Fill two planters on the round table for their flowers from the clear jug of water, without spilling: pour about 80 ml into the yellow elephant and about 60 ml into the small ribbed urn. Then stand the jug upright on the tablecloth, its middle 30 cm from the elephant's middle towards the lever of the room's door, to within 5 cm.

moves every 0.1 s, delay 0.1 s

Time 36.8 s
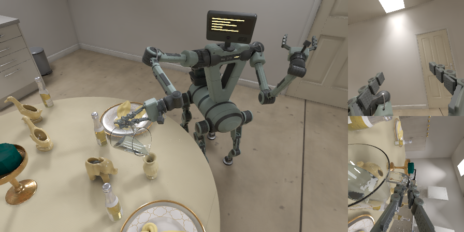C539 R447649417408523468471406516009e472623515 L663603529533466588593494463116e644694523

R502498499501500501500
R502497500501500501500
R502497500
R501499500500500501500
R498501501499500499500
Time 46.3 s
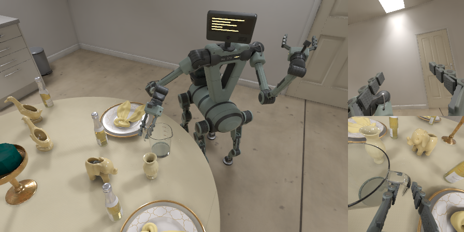C539 R461700453463567436415504552033e466703563 L663603529533466588593494463116e644694523

R503495504
R505490509
R507486514
R508482517
R509478517
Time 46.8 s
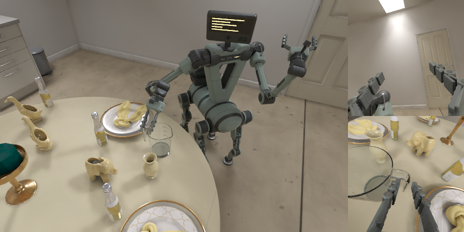C539 R465694459463567435415504552033e465703564 L663603529533466588593494463116e644694523

R509473517500500500540e495491495
R509469516500500500540e491484493
R508468514501500500540e485476494
R506471512501500500540e484473496
R506475511500500500540e487476497
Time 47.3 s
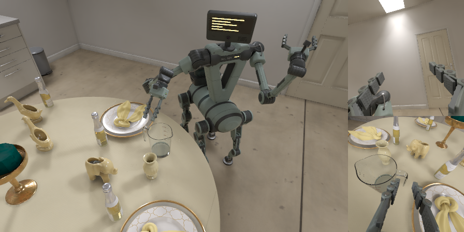C539 R469678467464567436415504552047e460694561 L663603529533466588593494463116e644694524

R505479509500500500540e491482496
R503484506500500500540e494486496
R501492503500500500540e497491499
R501497500500500500533
hold
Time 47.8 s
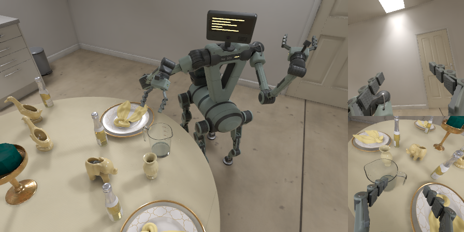C539 R471671470464567435415504552109e457688560 L663603529533466588593494463116e644694524

R500501500
hold
hold
hold
hold
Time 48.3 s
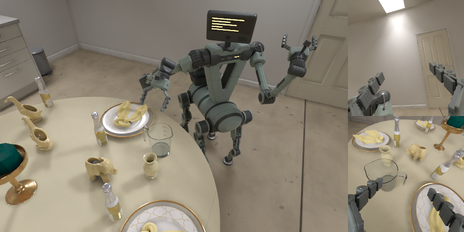C539 R471671470464567435415504552116e457688560 L663603529533466588593494463116e644694524

hold
hold
hold
hold
hold
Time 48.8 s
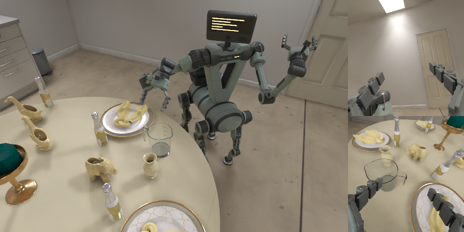C539 R471671470464567435415504552116e457688560 L663603529533466588593494463116e644694524

hold
hold
hold
hold
hold
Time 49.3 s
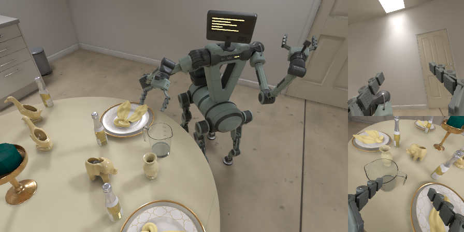C539 R471671470464567435415504552116e457688560 L663603529533466588593494463116e644694524

hold
hold
hold
hold
hold
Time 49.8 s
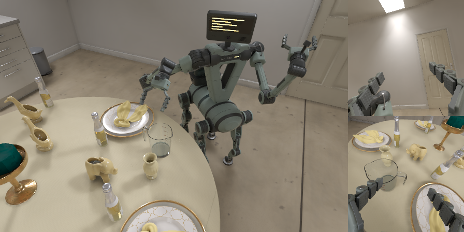C539 R471671470464567435415504552116e457688560 L663603529533466588593494463116e644694524

done
